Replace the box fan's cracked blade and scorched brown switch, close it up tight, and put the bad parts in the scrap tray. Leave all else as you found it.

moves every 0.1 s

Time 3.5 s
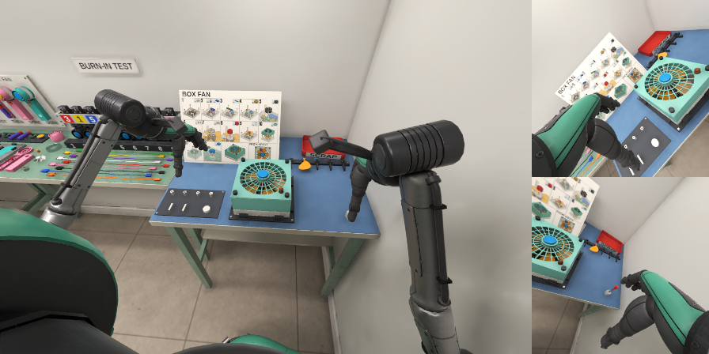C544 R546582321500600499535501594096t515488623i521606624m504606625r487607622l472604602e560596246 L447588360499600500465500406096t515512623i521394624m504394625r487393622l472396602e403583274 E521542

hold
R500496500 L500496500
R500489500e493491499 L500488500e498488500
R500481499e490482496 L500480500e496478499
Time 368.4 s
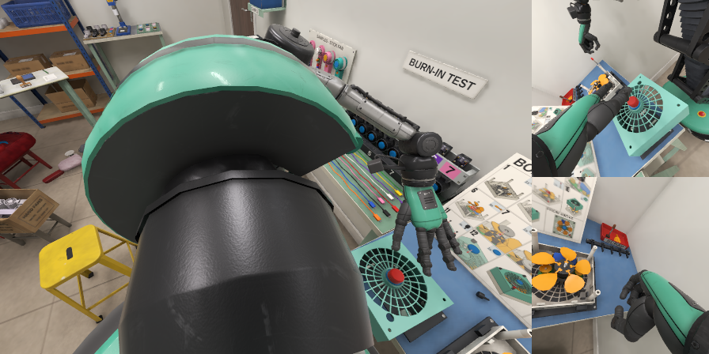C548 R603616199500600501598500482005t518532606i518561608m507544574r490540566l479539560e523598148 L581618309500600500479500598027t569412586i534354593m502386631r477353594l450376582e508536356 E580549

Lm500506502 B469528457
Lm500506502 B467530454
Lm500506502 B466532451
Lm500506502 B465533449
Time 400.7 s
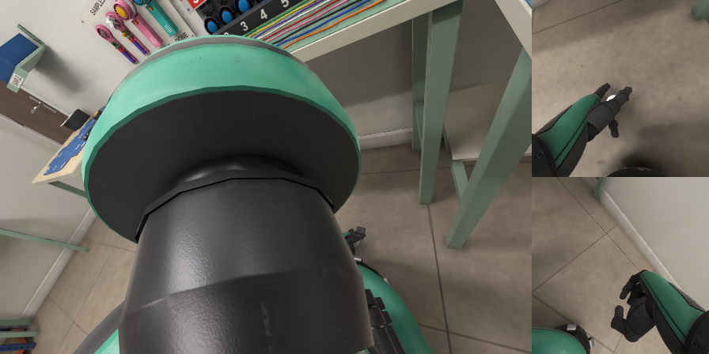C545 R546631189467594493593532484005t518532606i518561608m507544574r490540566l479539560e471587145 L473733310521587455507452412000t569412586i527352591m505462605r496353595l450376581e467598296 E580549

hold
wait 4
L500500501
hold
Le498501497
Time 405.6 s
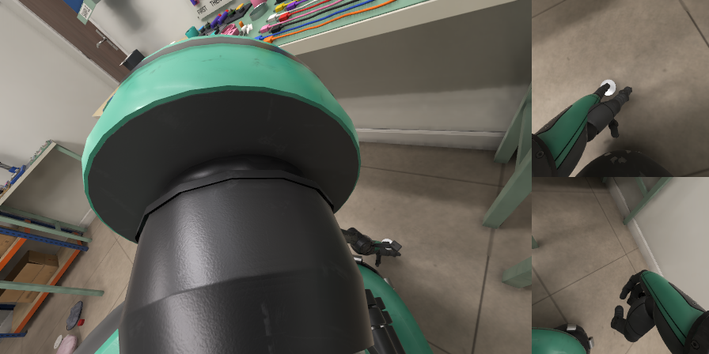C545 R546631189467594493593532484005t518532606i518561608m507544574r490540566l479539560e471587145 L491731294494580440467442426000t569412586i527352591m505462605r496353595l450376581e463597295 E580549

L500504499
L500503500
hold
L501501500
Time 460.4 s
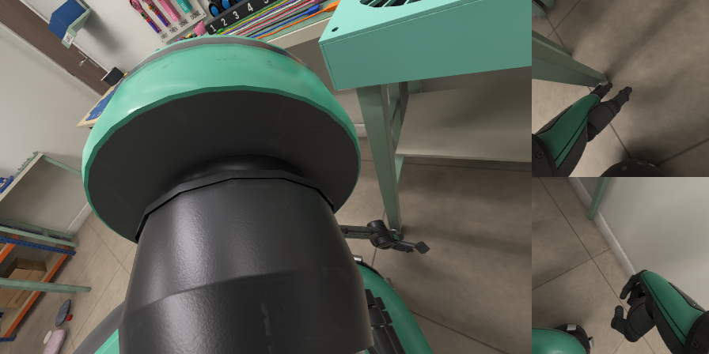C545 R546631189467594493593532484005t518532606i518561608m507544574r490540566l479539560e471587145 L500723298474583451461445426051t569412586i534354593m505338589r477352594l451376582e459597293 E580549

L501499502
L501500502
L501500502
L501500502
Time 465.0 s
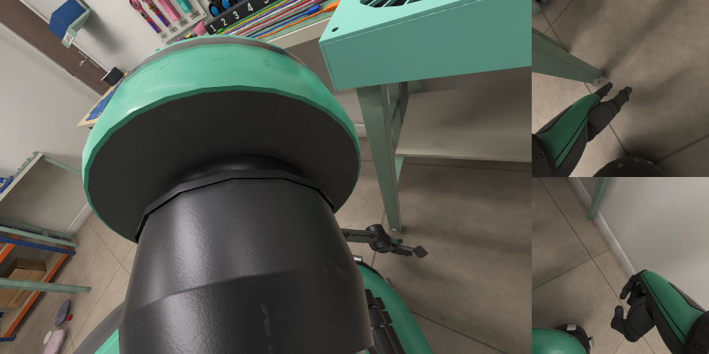C545 R546631189467594493593532484005t518532606i518561608m507544574r490540566l479539560e471587145 L498725295474583451461445426045t569412586i534354593m505351607r477352594l451376582e460597291 E580549

L506510508
L506511510
L505508509
L505505509
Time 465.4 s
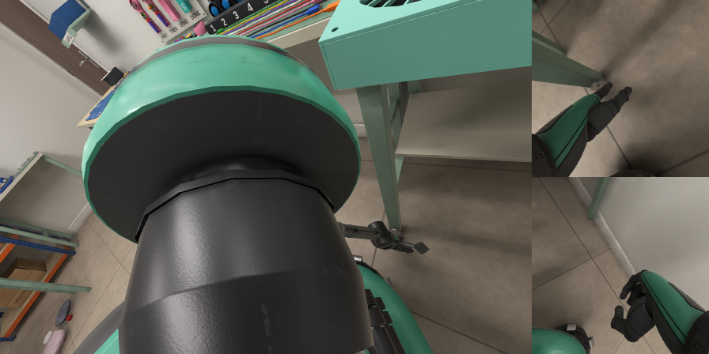C545 R546631189467594493593532484005t518532606i518561608m507544574r490540566l479539560e471587145 L501729299474583451461445426045t569412586i534354593m505351607r477352594l451376582e470598293 E580549

L504502508
L503501507
L503500506
L503500505
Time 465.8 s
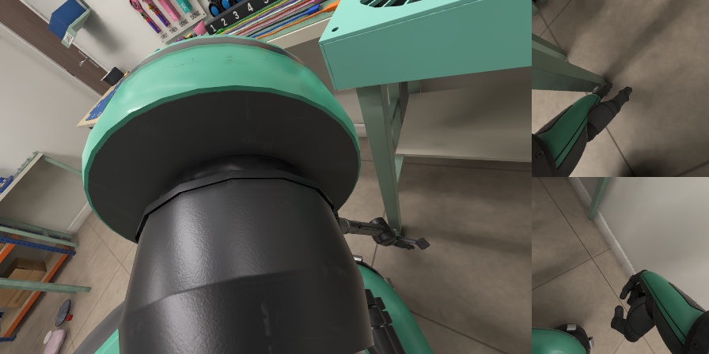C545 R546631189467594493593532484005t518532606i518561608m507544574r490540566l479539560e471587145 L502730302474583451461445426045t569412586i534354593m505351607r477352594l451376582e474599294 E580549

L502500504
L502500504
L501500503
L501499502m499499499
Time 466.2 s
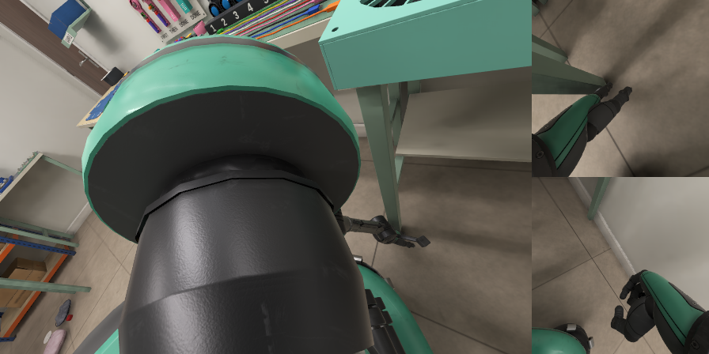C545 R546631189467594493593532484005t518532606i518561608m507544574r490540566l479539560e471587145 L503730303474583451461445426044t569412586i534354593m505353609r477352594l451376582e475598295 E580549

Lm499498497
Lm499497495
Lm499495493
Lm499491491
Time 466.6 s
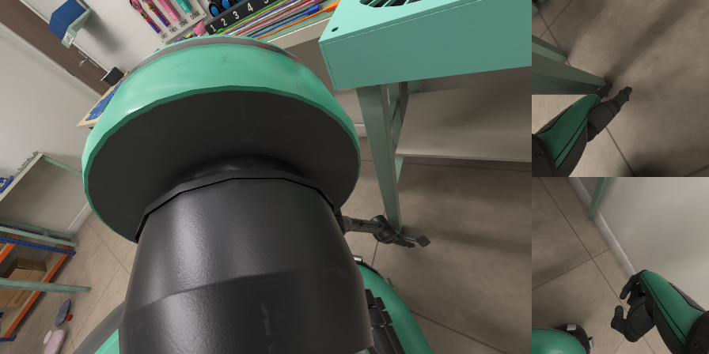C545 R546631189467594493593532484005t518532606i518561608m507544574r490540566l479539560e471587145 L503730303474583451462444426043t569412586i534354593m504355609r477352594l451376582e475598295 E580549

hold
Lm499493494
hold
hold
L500500501m500495495
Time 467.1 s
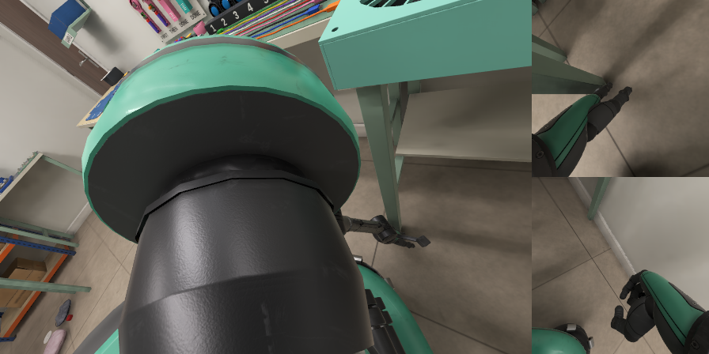C545 R546631189467594493593532484005t518532606i518561608m507544574r490540566l479539560e471587145 L503730303474583450462444427045t569412586i534354593m504351607r477352594l451376582e475598295 E580549

L499500500
L499499498m500496496
L499499497m500498498
Lm500500499
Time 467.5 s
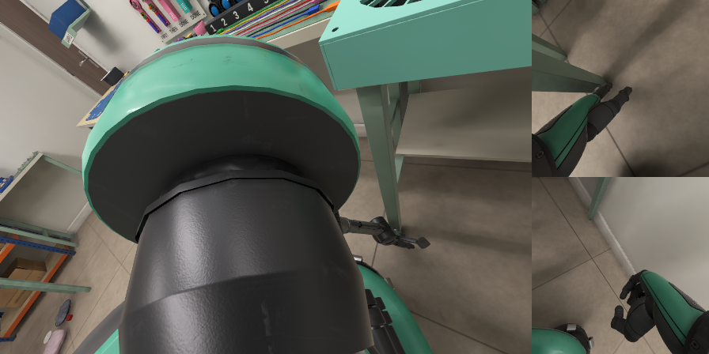C545 R546631189467594493593532484005t518532606i518561608m507544574r490540566l479539560e471587145 L502730302474583451461445426046t569412586i534354593m504349604r477352594l451376582e474599294 E580549

hold
Lm500503502
Lm500502502
hold
hold
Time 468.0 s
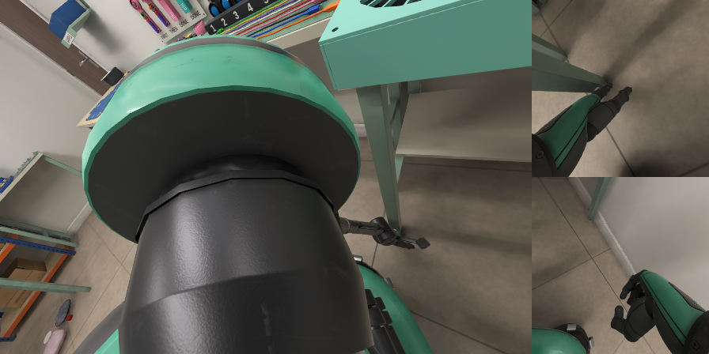C545 R546631189467594493593532484005t518532606i518561608m507544574r490540566l479539560e471587145 L502730302474583451461445426044t569412586i534354593m504352607r477352594l451376582e474599294 E580549

Lm500507506
Lm500510508
hold
Lm500504503
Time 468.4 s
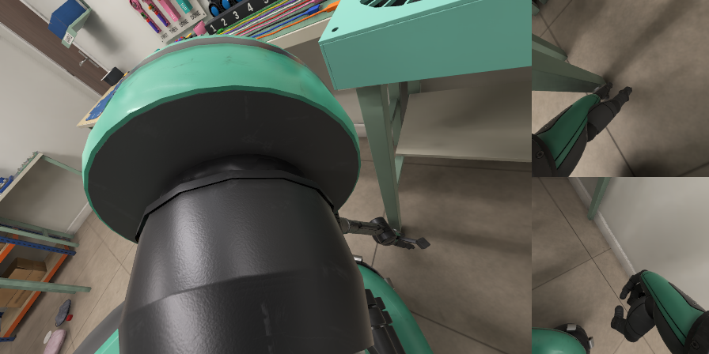C545 R546631189467594493593532484005t518532606i518561608m507544574r490540566l479539560e471587145 L502730302474583451461445426040t569412586i534354593m504361614r477352594l451376582e474599294 E580549

hold
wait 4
L500500501
L501500503
L502499503
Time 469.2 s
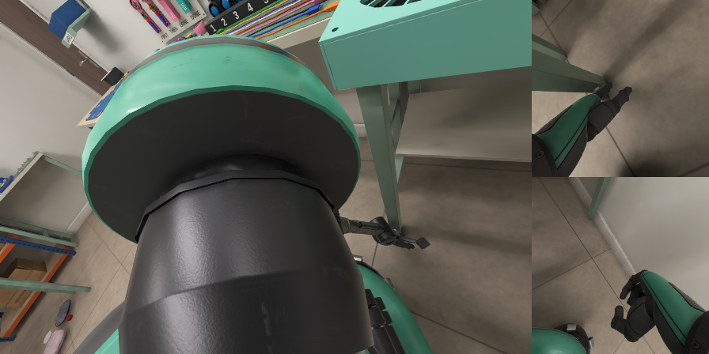C545 R546631189467594493593532484005t518532606i518561608m507544574r490540566l479539560e471587145 L503730303474583451461445426039t569412586i534354593m504362615r477352594l451376582e474599294 E580549

L502499503
L501500503
L502500504
L501500503
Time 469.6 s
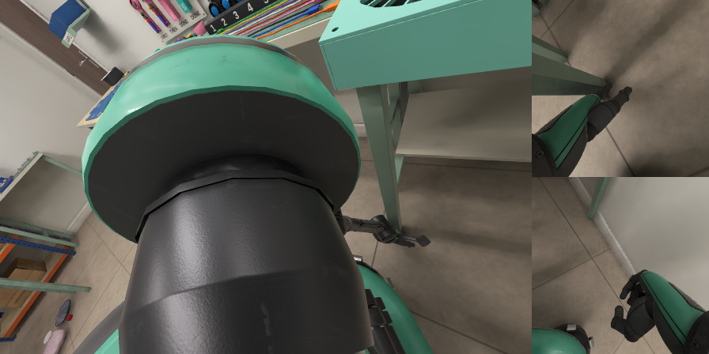C545 R546631189467594493593532484005t518532606i518561608m507544574r490540566l479539560e471587145 L503730304474583451461445426039t569412586i534354593m504362615r477352594l451376582e475598295 E580549

L501500503
hold
L501499501
hold
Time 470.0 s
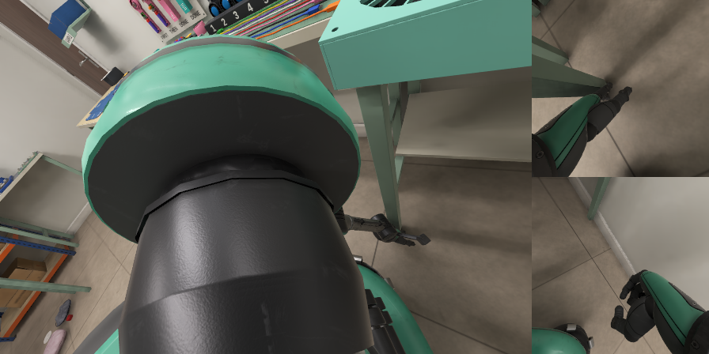C545 R546631189467594493593532484005t518532606i518561608m507544574r490540566l479539560e471587145 L504730305474583451461445426039t569412586i534354593m504362615r477352594l451376582e476598295 E580549

hold
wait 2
Lm500503501
Lm500504502
Lm500502501
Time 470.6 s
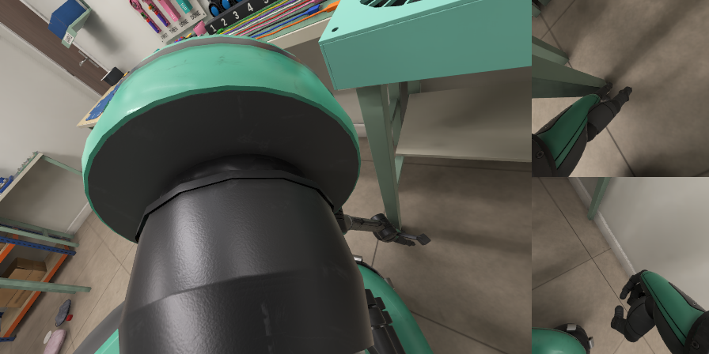C545 R546631189467594493593532484005t518532606i518561608m507544574r490540566l479539560e471587145 L504730305474583451461445426038t569412586i534354593m504365616r477352594l451376582e476598295 E580549

Lm500499500
hold
hold
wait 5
L501500501
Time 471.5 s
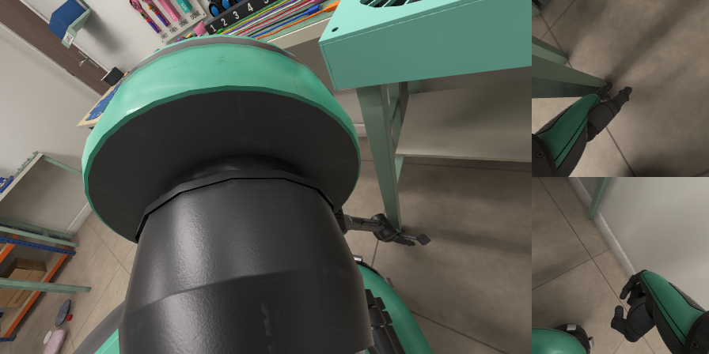C545 R546631189467594493593532484005t518532606i518561608m507544574r490540566l479539560e471587145 L504730305474583451461445426038t569412586i534354593m504364616r477352594l451376582e476598295 E580549

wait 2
Lm500499499
Lm500498498
Lm500497497
L500499501m500496497
Lm500496496
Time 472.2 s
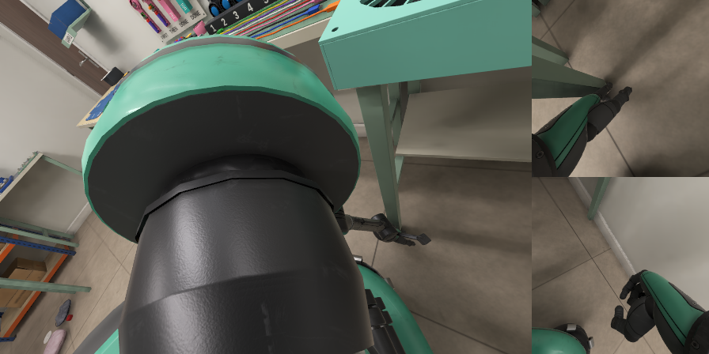C545 R546631189467594493593532484005t518532606i518561608m507544574r490540566l479539560e471587145 L504730305474583451462445426038t569412586i534354593m504364616r477352594l451376582e476598295 E580549

Lm500496497
Li493501502r506503504
Lm500495498
Li493501502m499496499r506503503
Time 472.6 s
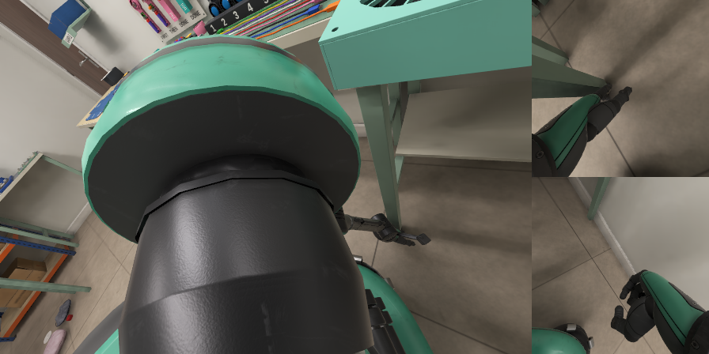C545 R546631189467594493593532484005t518532606i518561608m507544574r490540566l479539560e471587145 L504730305474583451462444426038t569412586i531354594m504363616r478354596l451376582e476598295 E580549

Li491500500r510503504
Li488499498m499498498r513504504
Li487497494m500498496r513505505
Li488495492m500494494r513505504
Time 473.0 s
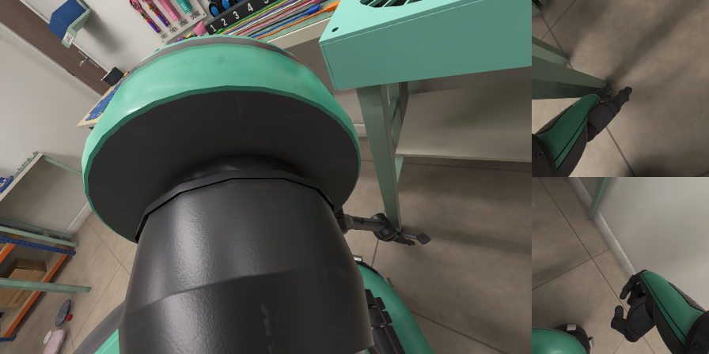C545 R546631189467594493593532484005t518532606i518561608m507544574r490540566l479539560e471587145 L504730305475583451462445426037t569412586i529354594m504366618r480356598l451376582e476598296 E580549

Li488495492m501494493r513504503
Li488496492m501492492r513503503
Li488497494m500490492r513502502
Lm499488492r513504504
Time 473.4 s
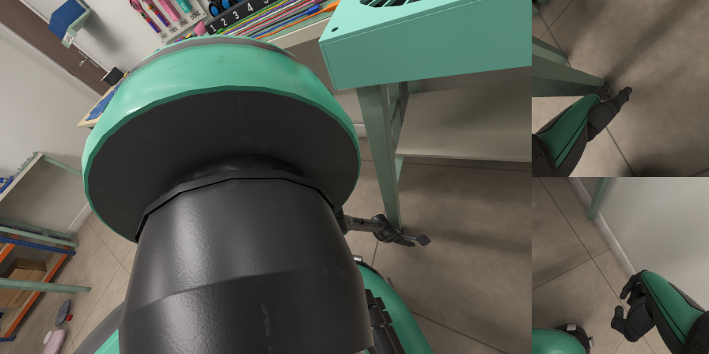C545 R546631189467594493593532484005t518532606i518561608m507544574r490540566l479539560e471587145 L503730304474583451461444426039t569412586i528350589m505367616r482356598l451376582e476598295 E580549

Li488499496m498490493r513504505
Li487500499m496491494r513505506
Li487501501m495492495r513504504
Li487502501m493491494r513502502
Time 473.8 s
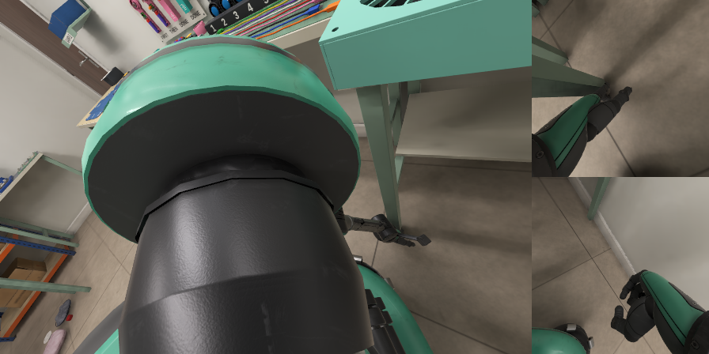C545 R546631189467594493593532484005t518532606i518561608m507544574r490540566l479539560e471587145 L504730304474583451461444426039t569412586i528351590m506366617r482357600l451376582e476598295 E580549

Li488503503m492489492r513495493
Li488506506m491487489
Li488511512m490488489r513495493
L500499502i488512513m491491491r513495493
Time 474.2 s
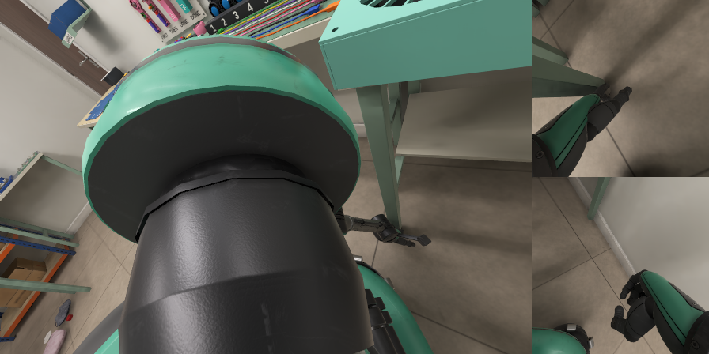C545 R546631189467594493593532484005t518532606i518561608m507544574r490540566l479539560e471587145 L504730304474583451461445426039t569412586i527352591m503364617r480356599l451376582e476598295 E580549

L500499501i489512513m492492491r513495493
L499500499i489512512m497491492r513495492
L499500499i491512511m504490492r513496492
L499500498i492511510m511489491r513496492
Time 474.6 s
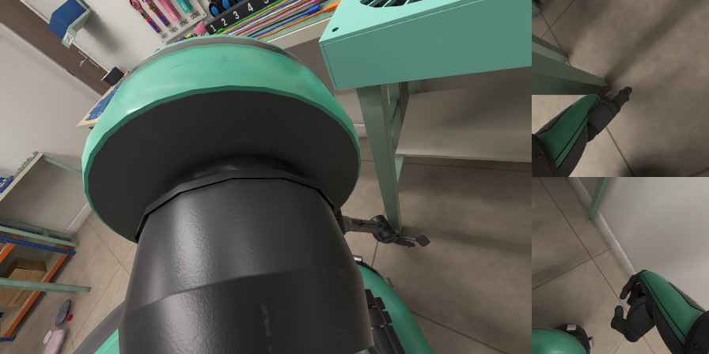C545 R546631189467594493593532484005t518532606i518561608m507544574r490540566l479539560e471587145 L503730304475584451462445426035t569412586i525360600m497364615r481350590l451376582e475598295 E580549

Li493507506m513489492r513496492
L501500498i493501501m513490493
Li491497497m513492495r508498495
Li490494493r505499498
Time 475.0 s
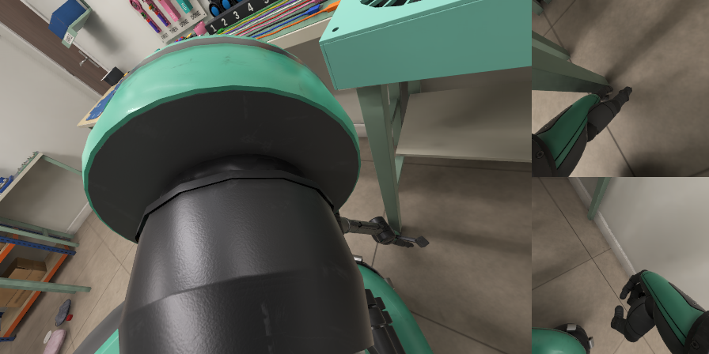C545 R546631189467594493593532484005t518532606i518561608m507544574r490540566l479539560e471587146 L502730304475584452463446425037t569412586i528359599m502361615r485347587l451376582e474599294 E580549

Li488494491m511494495r502501501
Li488496493m510494494r499502504
Li491498496m510494494r496504506
Li495500499m510494494r496506508
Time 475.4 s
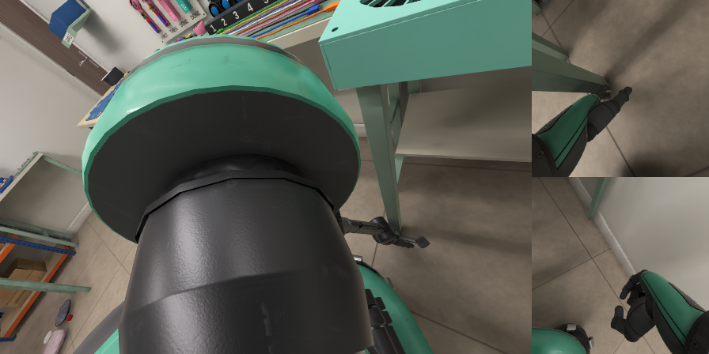C545 R546631189467594493593532484005t518532606i518561608m507544574r490540566l479539560e471587145 L502730303475584451462445425040t569412586i523354593m507361614r481348589l451376582e475599294 E580549

Li499502503r497509512
L502498500i502505507r501512513
L501498499i506505507r503506506
L500498498i507506507m508493494r503499499
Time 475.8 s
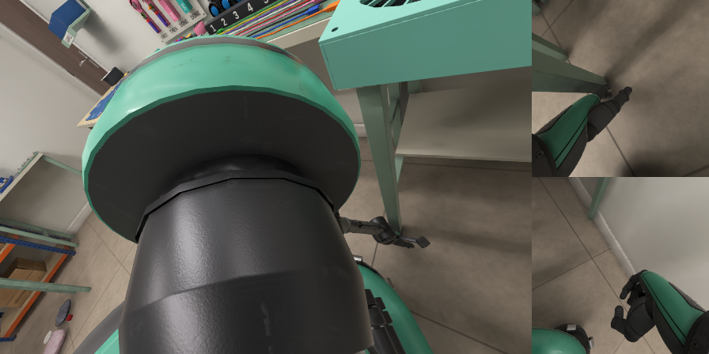C545 R546631189467594493593532484005t518532606i518561608m507544574r490540566l479539560e471587145 L503730303475583451462445426039t569412586i528354594m513362615r481361603l451376582e474599294 E580549

L499498497i504508510m507493494r502495495
L498499496i498509510m508494494r501496496
L498499495i491508509m508495494
L497498495i487504504m509495493r500499499
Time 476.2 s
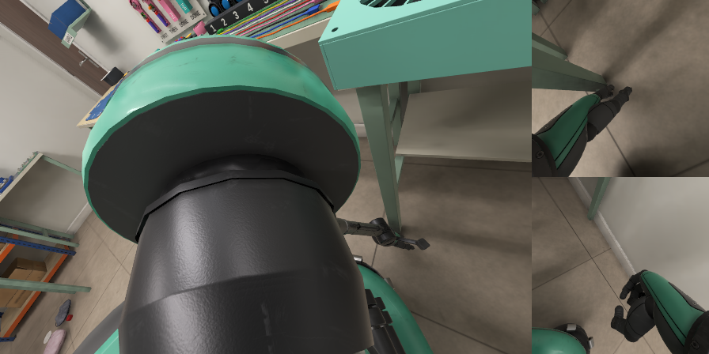C545 R546631189467594493593532484005t518532606i518561608m507544574r490540566l479539560e471587145 L502729301474583451462445426037t569412586i533359600m516360614r483355598l451376582e472599294 E580549

L498498496i487500499m510495493
L499499497i488496494m511495493
Li488496494m512495493
L499500499i487499498
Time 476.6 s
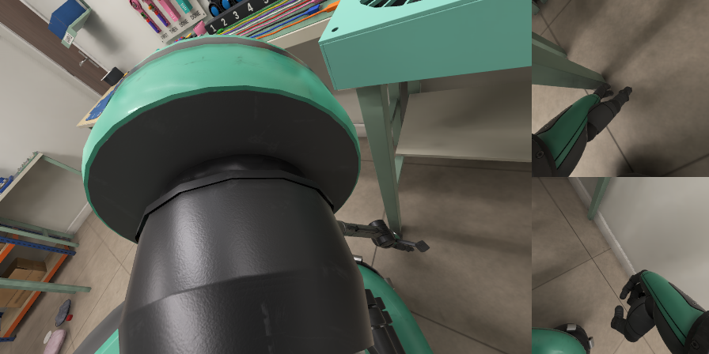C545 R546631189467594493593532484005t518532606i518561608m507544574r490540566l479539560e471587145 L501729300474583451461445426041t569412586i526353591m521359613r483355598l451376582e470598293 E580549

Li489504505m508496494
Li494506508m506496494
Li499506509m507495494
Li503507510
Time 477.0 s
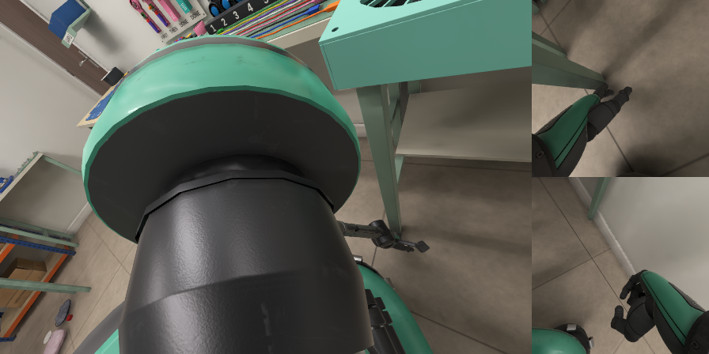C545 R546631189467594493593532484005t518532606i518561608m507544574r490540566l479539560e471587145 L501729300474583451461445426042t569412586i524351590m523359612r483355598l451376582e470598293 E580549

Li505510512
Li504512514
Li500511511m504496494
Li496503504
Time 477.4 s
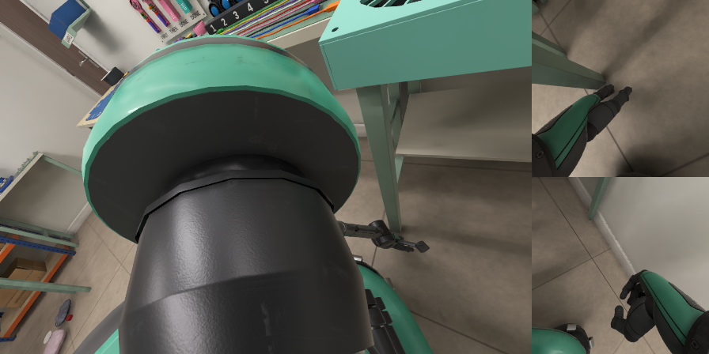C545 R546631189467594493593532484005t518532606i518561608m507544574r490540566l479539560e471587145 L501729300474583451461445426039t569412586i534359599m525357611r483355598l451376582e470598293 E580549

Li493499499
Li493497497
Li494498498
hold
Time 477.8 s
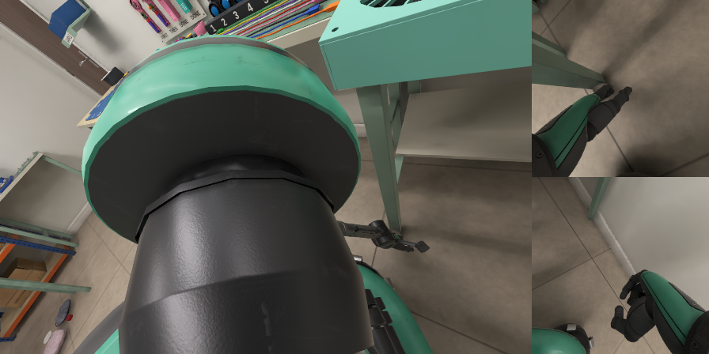C545 R546631189467594493593532484005t518532606i518561608m507544574r490540566l479539560e471587145 L501729300474583451461445426041t569412586i530356596m525357610r483355598l451376582e470598293 E580549

hold
L500499500i497501501
L499497499
L499496499
L499496498
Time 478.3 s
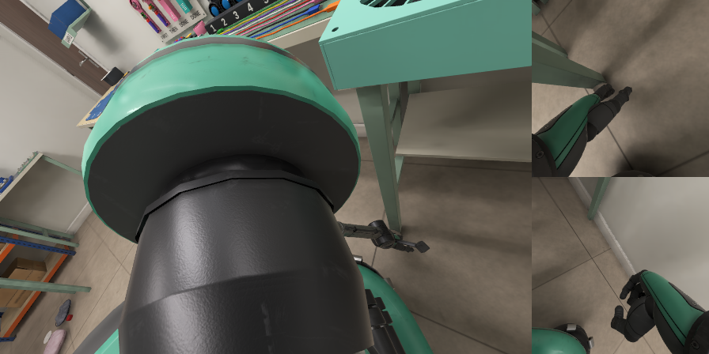C545 R546631189467594493593532484005t518532606i518561608m507544574r490540566l479539560e471587145 L501728299474583451461445426041t569412586i529356595m526357610r483355598l451376582e468598293 E580549

L499497498
L499497498
hold
L499499500
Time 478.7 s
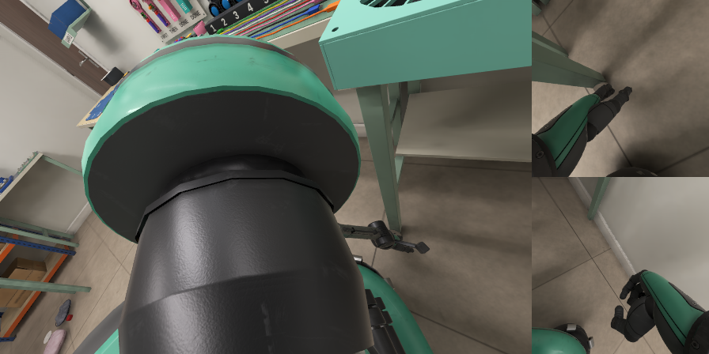C545 R546631189467594493593532484005t518532606i518561608m507544574r490540566l479539560e471587145 L501727299474583451461445426041t569412586i529356595m526357610r483355598l451376582e466598293 E580549

hold
hold
hold
L497497495e493499501
L494495489e486498498
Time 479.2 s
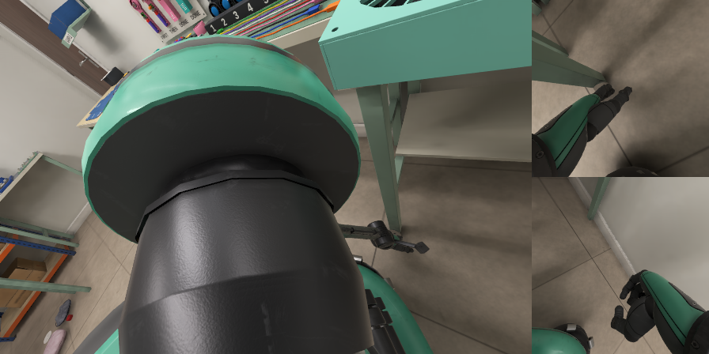C545 R546631189467594493593532484005t518532606i518561608m507544574r490540566l479539560e471587145 L500727298474583451461445426041t569412586i529356595m526357610r483355598l451376582e464598293 E580549

L492494485e484498495
L492495485
L495497491
hold
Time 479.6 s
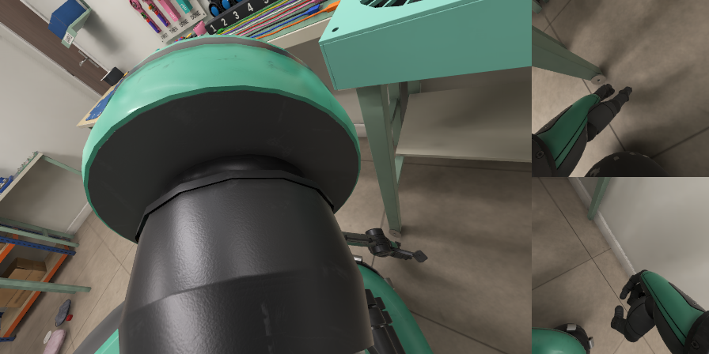C545 R546631189467594493593532484005t518532606i518561608m507544574r490540566l479539560e471587145 L497725292474583451461445426041t569412586i529356595m526357610r483355598l451376582e459597291 E580549

hold
Li503498498m490490492r494497496
Lm482486488
Li503499499r496498497
